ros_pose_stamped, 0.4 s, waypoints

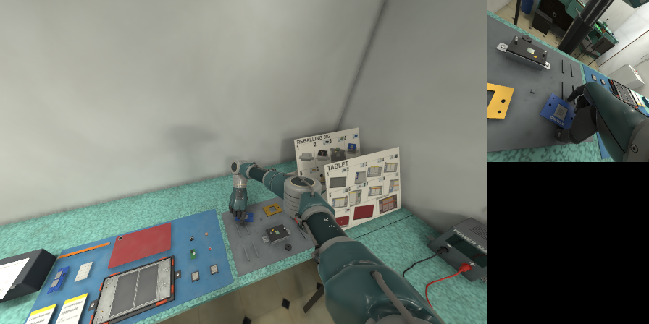R 553 -194 15, -2 2 -100, -90 43 2, 43, tips 15 7 124, 15 87 125, 7 43 74, -10 40 66, -22 39 60. Base. Camera 136 -36 651, 75 -29 -60, -37 -93 0
pose: {position: {x: 0.5534, y: -0.1944, z: 0.0151}, orientation: {x: 0.534, y: -0.846, z: -0.012, w: 0.002}}
gripper: {position: 0.0430}
thumb: {thumb_x: 0.0154, thumb_y: 0.0071, thumb_z: 0.1244}
index: {index_x: 0.0154, index_y: 0.0871, index_z: 0.1253}
middle: {middle_x: 0.0066, middle_y: 0.0431, middle_z: 0.0738}
ring: {ring_x: -0.0100, ring_y: 0.0403, ring_z: 0.0659}
little: {little_x: -0.0215, little_y: 0.0390, little_z: 0.0599}
base: {forward: 0.0000, left: 0.0000, turn_left: 0.000}

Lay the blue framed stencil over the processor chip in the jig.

pose: {position: {x: 0.5530, y: -0.1945, z: 0.0145}, orientation: {x: 0.534, y: -0.845, z: -0.012, w: 0.003}}
gripper: {position: 0.0244}
thumb: {thumb_x: 0.0149, thumb_y: 0.0191, thumb_z: 0.1244}
index: {index_x: 0.0149, index_y: 0.0721, index_z: 0.1253}
middle: {middle_x: 0.0066, middle_y: 0.0439, middle_z: 0.0731}
ring: {ring_x: -0.0102, ring_y: 0.0402, ring_z: 0.0648}
little: {little_x: -0.0216, little_y: 0.0386, little_z: 0.0598}
base: {forward: 0.0001, left: 0.0000, turn_left: 0.000}
